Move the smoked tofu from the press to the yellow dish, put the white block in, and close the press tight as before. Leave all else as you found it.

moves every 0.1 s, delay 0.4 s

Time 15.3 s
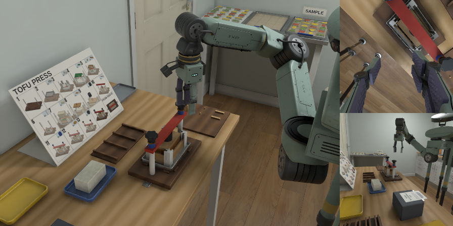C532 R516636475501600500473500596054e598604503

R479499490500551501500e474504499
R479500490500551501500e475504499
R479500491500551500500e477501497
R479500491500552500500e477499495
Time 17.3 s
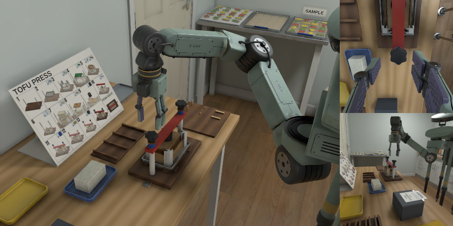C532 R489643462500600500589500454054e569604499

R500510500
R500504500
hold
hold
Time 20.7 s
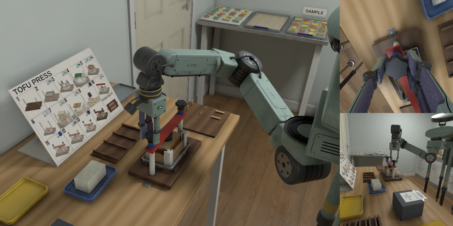C532 R490656461500600500428500569035e564620505

R500499501500441500500e500501500
R500499501500442500500e501498500
R500499501500442500500e500500500
R500499501500442500500e502498500
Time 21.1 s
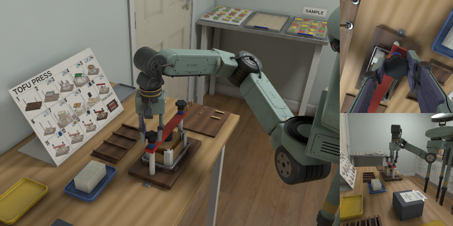C532 R490656461500600500400500494035e564620505

R500499501500443500500e500501500
R500499501500444500500
R499499501500456500500
R499500501500473500512
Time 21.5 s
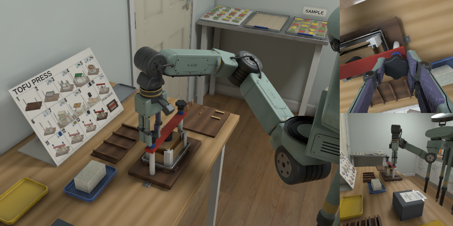C532 R490655461500600500437500422035e564620505

R499500501500487500500
R499500501500496500500
R500500500
hold
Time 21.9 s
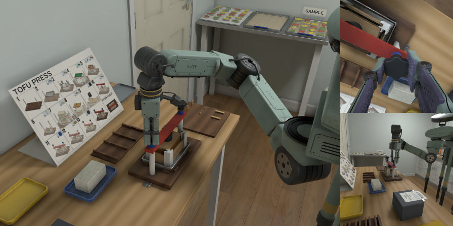C532 R490655461500600500506500400035e563623506

hold
hold
hold
R500500500500515500500
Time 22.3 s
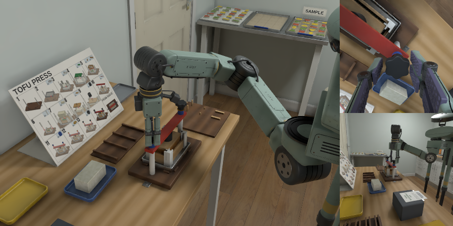C532 R490655461500600500518500402047e562624506

R500500500500532500500
R500499500500546500500e509480496
R500499500500552500500
R500500500500556500500
R500500500500556500500
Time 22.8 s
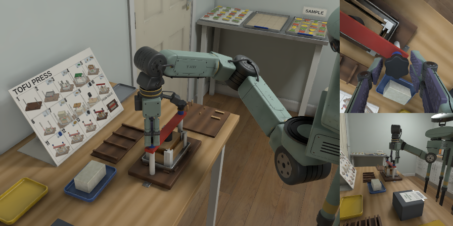C532 R490655461500600500504500400047e563624506

R501500500500558500500e507485496
R500499500500557500500e504491497
R500500500500557500500e501498499
R500500500500557500500e501499500
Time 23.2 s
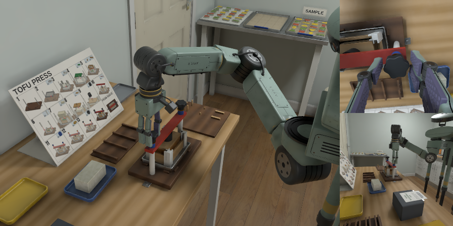C532 R490655461500600501436501423047e566616504

R500500500500557501500e499504502
R500500500500556501500
R500500500500556500500e500500500
R500500500500557500500e499500500
